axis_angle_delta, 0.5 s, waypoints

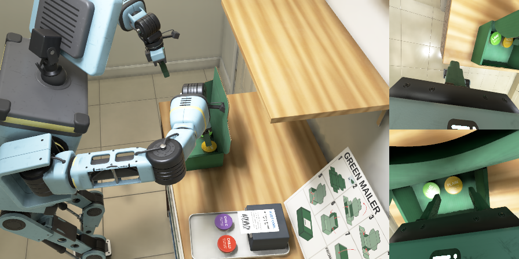R 556 -22 90, 21 0 -98, 0 -100 0, 67. L 453 259 156, 26 -17 -95, -5 -99 17, 0. Base. Camera 325 -985 1188, 13 67 -73, 98 -18 1

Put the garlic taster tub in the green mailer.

right position: -0.4 -11.0 3.5; rotation: -0.01 0.03 -1.00 16.1; gripper: 7.3
left position: 0.0 0.0 0.0
